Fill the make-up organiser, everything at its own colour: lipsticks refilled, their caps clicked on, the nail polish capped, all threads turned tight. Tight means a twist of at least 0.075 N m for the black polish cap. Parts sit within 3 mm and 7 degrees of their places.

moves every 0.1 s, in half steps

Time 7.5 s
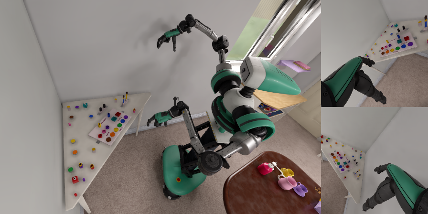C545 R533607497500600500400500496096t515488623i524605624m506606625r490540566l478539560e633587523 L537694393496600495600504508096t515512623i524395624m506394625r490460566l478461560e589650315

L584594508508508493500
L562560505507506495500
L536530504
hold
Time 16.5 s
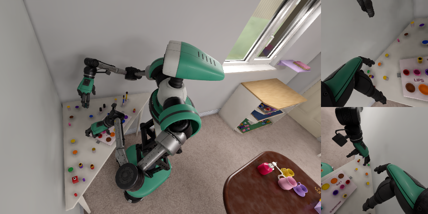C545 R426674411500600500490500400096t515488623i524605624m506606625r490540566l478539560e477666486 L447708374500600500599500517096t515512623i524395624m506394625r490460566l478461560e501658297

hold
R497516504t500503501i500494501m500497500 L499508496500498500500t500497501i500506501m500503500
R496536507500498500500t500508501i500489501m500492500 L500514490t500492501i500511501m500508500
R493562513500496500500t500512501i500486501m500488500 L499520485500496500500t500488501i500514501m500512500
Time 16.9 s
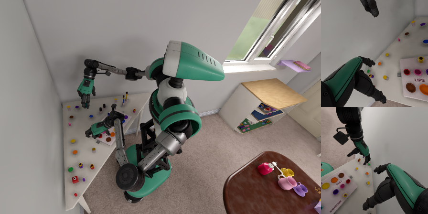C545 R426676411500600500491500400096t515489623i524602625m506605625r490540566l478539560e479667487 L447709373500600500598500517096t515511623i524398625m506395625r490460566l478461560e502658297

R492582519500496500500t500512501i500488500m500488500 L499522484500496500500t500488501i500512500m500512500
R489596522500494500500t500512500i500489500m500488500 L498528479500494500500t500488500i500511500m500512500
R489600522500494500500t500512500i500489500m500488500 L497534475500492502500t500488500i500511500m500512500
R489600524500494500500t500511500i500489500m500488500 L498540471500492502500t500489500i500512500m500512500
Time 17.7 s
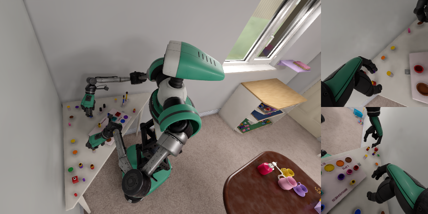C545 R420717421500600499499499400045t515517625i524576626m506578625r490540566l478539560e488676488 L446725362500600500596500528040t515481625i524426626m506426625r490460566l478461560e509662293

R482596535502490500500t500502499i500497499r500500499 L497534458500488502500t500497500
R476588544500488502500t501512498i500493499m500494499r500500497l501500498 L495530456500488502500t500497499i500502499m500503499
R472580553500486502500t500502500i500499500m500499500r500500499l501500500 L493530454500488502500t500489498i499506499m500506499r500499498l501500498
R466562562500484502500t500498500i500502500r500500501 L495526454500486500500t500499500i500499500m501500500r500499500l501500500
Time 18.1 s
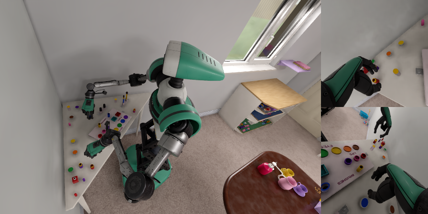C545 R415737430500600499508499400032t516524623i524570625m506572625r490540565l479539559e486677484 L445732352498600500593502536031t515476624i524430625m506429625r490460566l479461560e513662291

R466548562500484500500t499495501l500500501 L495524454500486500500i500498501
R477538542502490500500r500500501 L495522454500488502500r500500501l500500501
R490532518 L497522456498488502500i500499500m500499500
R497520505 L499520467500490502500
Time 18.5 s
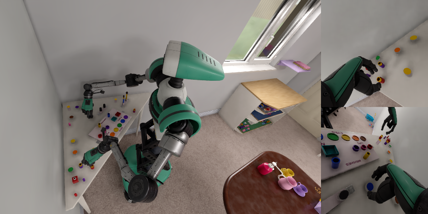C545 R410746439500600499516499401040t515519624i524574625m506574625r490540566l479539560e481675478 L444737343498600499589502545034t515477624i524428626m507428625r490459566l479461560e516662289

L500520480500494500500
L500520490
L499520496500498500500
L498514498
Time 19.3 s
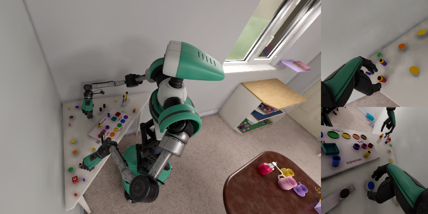C545 R410747439500600500515500401040t515519624i524574625m506574625r490540566l479539560e480675477 L444742339498600499588502548034t515478624i524429625m507428625r490459566l479461560e517664289

L500512502e493500505
L498526502
L498532502
L500530500t500497500i500503500m500502500
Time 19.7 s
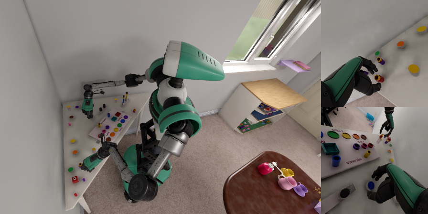C545 R410747439500600500515500401040t515519624i524574625m506574625r490540566l479539560e480675477 L443747340498600499588502548034t515478624i524429625m507428625r490459566l479461560e516665291

L500524500t500494500i500505500m500504500
L502516500m500504500
Lt500495500i500505500m500505500
L500502500t500495500i500505500m500505500
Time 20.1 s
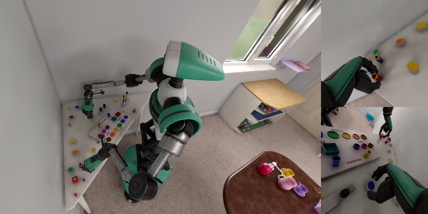C545 R410747439500600500515500401040t515519624i524574625m506574625r490540566l479539560e480675477 L444750340498600499588502548022t515471625i524434625m506434625r490459566l479461560e516666292

Li500505500
Lt500496500i500505500m500505500
Lt500501500i500501500m500505500
L500496502
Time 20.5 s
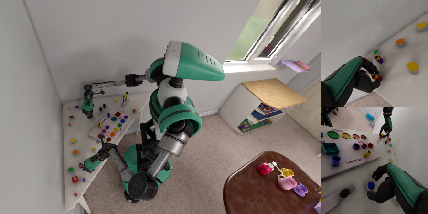C545 R410747439500600500515500401040t515519624i524574625m506574625r490540566l479539560e480675477 L444750340498600499588502548017t515471625i524437626m507439625r490459566l479461560e516666292

L501482504t500497499i500503499m499500500
L499466512t500491498i500504499m500500499r500500498l500500498
L496452536500504500500t500492498r500500497
L494448566500506500500m500501499l501500497e470496518
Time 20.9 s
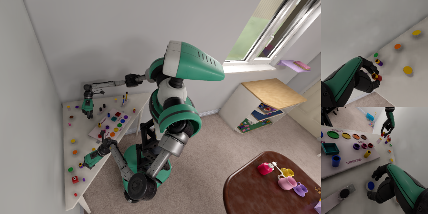C545 R410747439500600500515500401040t515519624i524574625m506574625r490540566l479539560e480675477 L443743345498600499589502546016t514469624i524438626m506438625r490459564l478461558e515665292

L495456591500508500500t501495499i499504499m500502499r500500497e458506534
L495468601498508500500l501499498e453516547
L494482605500510500500r500499498l500499498e455524560
L492490607500510500500e455522566
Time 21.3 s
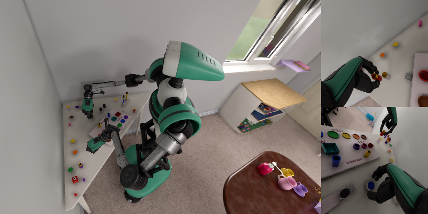C545 R410747439500600500515500401040t515519624i524574625m506574625r490540566l479539560e480675477 L442737366497600499591503541016t514469624i524438626m506438625r490459562l479460556e506668301

L493496609500510500500e458522575
L495502609500510500500e463522580
L496508605500510500500e469520581
L496512597500508500500e474518576
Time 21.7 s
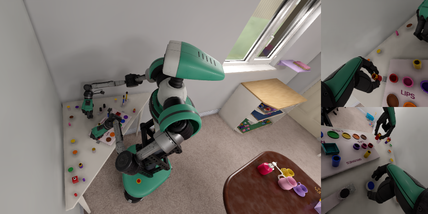C545 R410747439500600500515500401040t515519624i524574625m506574625r490540566l479539560e480675477 L441738386498600499594502535016t514469624i524438626m506438625r490459561l479460555e498672318

L495520571502506500500e485514560
L498524540
L499516516t502494499r500500499
L501510504500500500500i499505499l500500499
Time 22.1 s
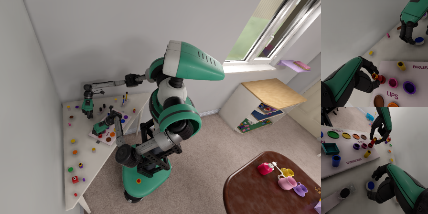C545 R410747439500600500515500401040t515519624i524574625m506574625r490540566l479539560e480675477 L440742397498600500595502532016t515469625i524438626m506438625r490459561l479460555e496675327

hold
hold
L500500498
hold
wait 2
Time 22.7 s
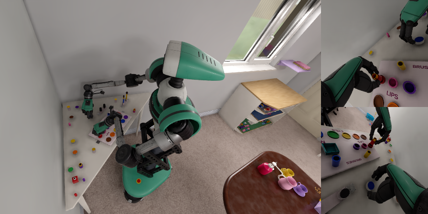C545 R410747439500600500515500401040t515519624i524574625m506574625r490540566l479539560e480675477 L440742396498600499595502532016t515469625i524438626m506438625r490459560l478460554e496675327

L500500498502500500500
L500502498505500503500
L500504498
L500508498
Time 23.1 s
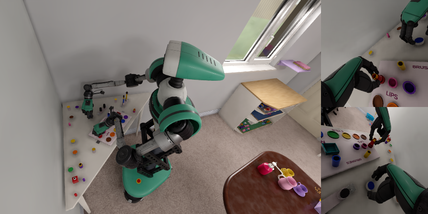C545 R410747439500600500515500401040t515519624i524574625m506574625r490540566l479539560e480675477 L440743396496600502595503532016t515469625i524438626m506438625r490459560l478460554e497675326

L500510498
L500512500
L500512500
L500512500502500500500
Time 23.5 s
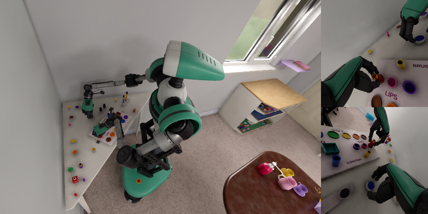C545 R410747439500600500515500401040t515519624i524574625m506574625r490540566l479539560e480675477 L440746396496600502595503532016t515469625i524438626m506438625r490459560l478460554e497676327

L502510500t501496499i499503499m500501500
L502506498t500499500i500501500m500501500
L500504500t500501500i500499500m500499500
Lt500501500i500499500m500498500
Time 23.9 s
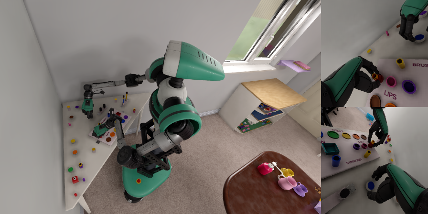C545 R410747439500600500515500401040t515519624i524574625m506574625r490540566l479539560e480675477 L440747396496600503595503532018t515470625i524437626m506438625r490459560l478460554e498677327

Lt500502500i500498500m500497500
Lt500502500i500497500m500497500
Lt500505500i500494500m500494500r500500501l500500501
Lt500505499i500494499r500500502l500501502
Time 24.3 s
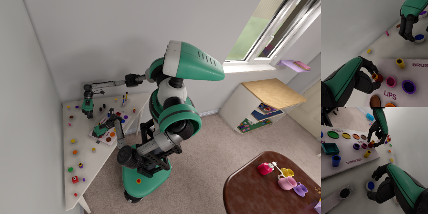C545 R410747439500600500515500401040t515519624i524574625m506574625r490540566l479539560e480675477 L440747396496600503595503532023t515473625i524434626m506434625r490459560l478460554e498677327

Lr500502503l500501504
Lr500501503l501501503
R500500500 L500496500t500502500i500498500m500498500r500501503
R498508498 L500482500l501500502
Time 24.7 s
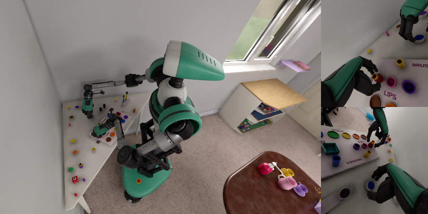C545 R410747439500600500515500401040t515519624i524574625m506574625r490540566l479539560e480675477 L440746396496600503595503532032t515477624i524429625m506430625r490460564l479461558e498677327

R498514498498498500500 L499468496500502500500r500500502
R498516500 L496460479498506500500l500500501
R498514500t500504500i500498501m500497500 L490460459498510500500e494472450
R500512498t500506500i500496501m500495500 L483470433500518500500e503464427
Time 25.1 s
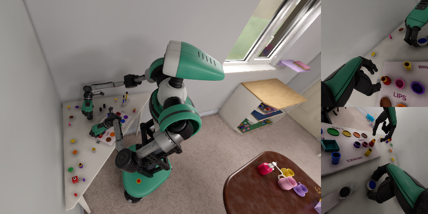C545 R409750439500600499516499401038t515521624i524574625m506573625r490540566l479539560e479675474 L439738391496600502596503527034t514477624i524429625m506429625r490460566l479461560e497673321

R500508500i500496500 L480484412500524500500e516462413
Rt500505500i500494500m500495500 L476492401498526500500e526460414
R500500500t500504500i500494500m500495500 L476494401498526500500e529460422
Rt500504500i500495500m500495500 L476498403498526500500e531458429
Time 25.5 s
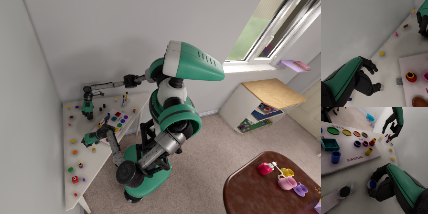C545 R409751439500600499516499401026t515526625i524567626m506567626r490540566l479539560e478675473 L434737370497600501600503508034t514477624i524429625m506429625r490460566l479461560e501665303

Rt500499500i500494500m500495500 L478502403498526500500
Rt500502499i500498499m500499499r500500499l500500499 L476502403498526500500
R502496500r500500498 L476506403500526500500
R504482499l500500498 L477510407500524500500
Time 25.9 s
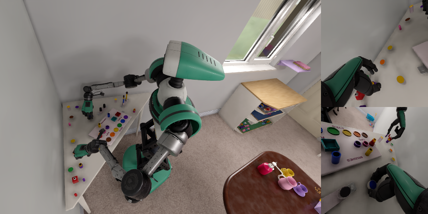C545 R409751439500600499516499401025t515525624i524565625m506566625r490540565l478539559e478675474 L429738352497600501600503491034t514477624i524429625m506429625r490460566l479461560e508657291

R513466499500498500500 L482516421498522500500
R535452499500490500500 L488520448498514500500e500482490
R561446501500480500500 L495520476500506500500e496494499
R584452499500474500500 L497512493
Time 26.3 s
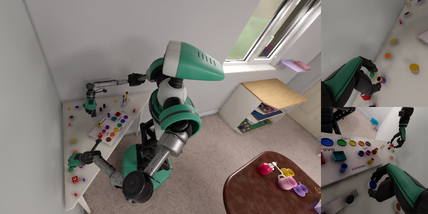C545 R416742439500600500523500403025t515526624i524566625m506566625r490540564l478539558e485677484 L426742340498600500598502480034t514477624i524429625m506429625r490460566l479461560e510654288

R597462498498470500500
R603478495498468498500
R605488496498466498500
R607496496500466498500
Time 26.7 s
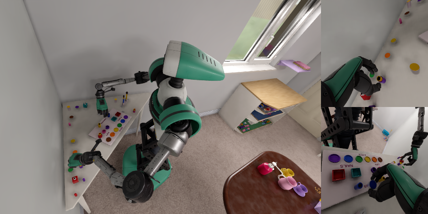C545 R440736438499600500547500412025t515526624i524566625m506566625r490540564l478539558e497677495 L426742340498600500598502481034t514477624i524429625m506429625r490460566l479461560e510654289

R607502498500466498500e540488543
R607506498498466498500
R605512498498466498500
R601520497498468498500
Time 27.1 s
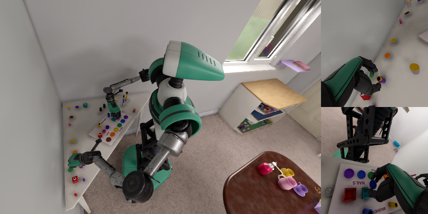C545 R462738438499600500567500426025t515526624i524566625m506566625r490540564l478539558e505675504 L426742340498600500598502481034t514477624i524429625m506429625r490460566l479461560e510654289

R588526498500472498500
R560532498500482498500
R531534500500490498500
R512522501
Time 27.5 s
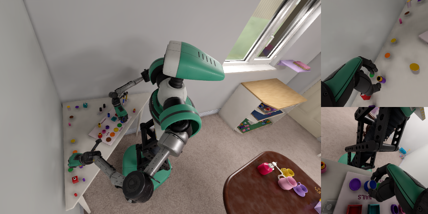C545 R473745437500600500576500435025t515526624i524566625m506566625r490540564l478539558e510675506 L426742340498600500598502481034t514477624i524429625m506429625r490460566l479461560e510654289

R504510501
R500502500
hold
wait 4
R498502500
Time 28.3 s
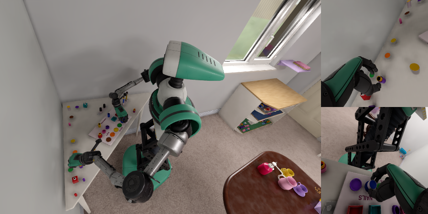C545 R473745437500600500576500435025t515526624i524566625m506566625r490540564l478539558e510675505 L426742340498600500598502481034t514477624i524429625m506429625r490460566l479461560e510654289

R498504502
R498506502
R500510500
R500512498
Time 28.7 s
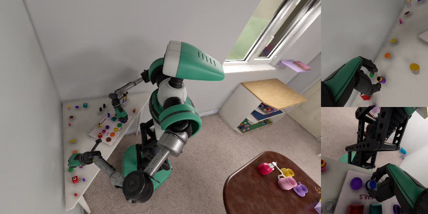C545 R473747437500600500576500434025t515526624i524566625m506566625r490540564l478539558e510676505 L426742340498600500598502481034t514477624i524429625m506429625r490460566l479461560e510654289

R500508500
R500502500
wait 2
Rt501503500r500501499 L500502500
Rt501501500i500499500r500500499 L500512498
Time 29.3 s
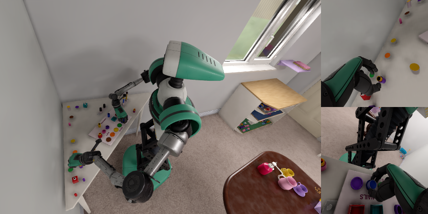C545 R473748437500600500576500434025t515526624i524566625m506566625r490540564l478539558e510676504 L426743340498600500598502481034t514477624i524429625m506429625r490460566l479461560e510654289

R500498500t500499500i500501500m500501500r500500501 L500524498
Rr500500501 L500530500
R500498500t500498500i500502500m500502500 L500528500t501497500i500503500m500502500
Rt500498500i500503500m500503500 L500522500t501495500i500505500m500505500
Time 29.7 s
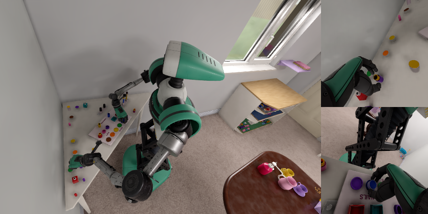C545 R473748437500600500576500434027t515525624i524567625m506567625r490540565l478539558e510676504 L426747340498600500598502481034t515477624i524429625m506429625r490460566l479461560e509657290

R500496500t500499500i500502500m500502500 L500514500
R500480500t500495500i500506500m500506500r500500501l500500501 Lt500496500i500505500m500505500
R496464501500504500500 L500502500t500496500i500505500m500505500
R480458506500516500500 Li500505500m500505500
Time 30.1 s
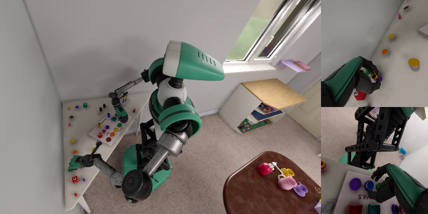C545 R473745437500600500575500434035t515522624i524571625m506572625r490540565l478539558e510675506 L426750340498600500598502481023t515472624i524434625m506435625r490460566l479461560e509658291

R467462513500528500500i500502500r500500501l501500501 Lt500496500i500505500m500505500
R458470516500534500500m500501500 Lt500496500i499505500m500505500
R454478517500538502500 L500496500t500501500i499500500m500502500
R452486516500538502500 L502482502500502500500t500496499i499502499m500501499r500499499l500500499
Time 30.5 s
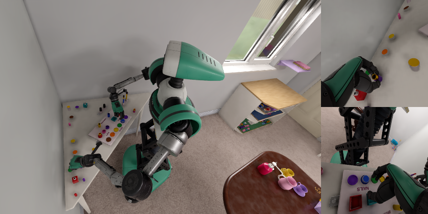C545 R466738440500600500561500421040t515519624i524575625m506575625r490540566l479539559e510671509 L426750340498600500598502481016t515471625i524439626m506439626r490460566l479461560e509658291

R454488515500538500500 L504462511t500494498r500500498l500500498
R454490515500538500500 L509446535500506500500t500492498i500503499m500502499r500500497l501500497
R454492515500538500500 L516438561500512500500r500500497
R454494517500538502500 L523444585500516500500t501495499i500504499m500503499r500500497l501499498e483482503
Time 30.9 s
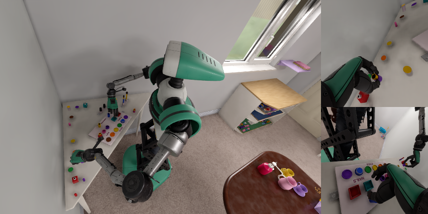C545 R455735443500600500533499406041t515519624i524575625m506575625r490540566l479539559e511670510 L428740347498600501597503476016t515470624i524438625m507439625r490460563l479461557e509655289

R455496517502538502500 L526458598500520500500r500499498l500499498
R455498517502538502500 L529476604500522498500r500499498
R454498517500536500500 L531486607500520498500
R454500515500536500500 L530494609500520500500
